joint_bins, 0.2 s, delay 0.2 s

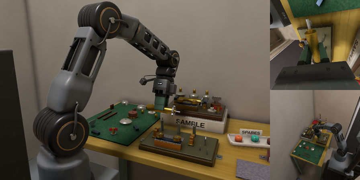R joints 18 20 99 -6 79 74, 430 -142 984, -33 0 -94, 94 1 -33, 25. Torso joints 450. Base. Camera -324 -426 1261, 86 45 -25, 46 -89 -1

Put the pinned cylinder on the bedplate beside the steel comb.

138 134 136 123 114 121 47 128 128 128 128
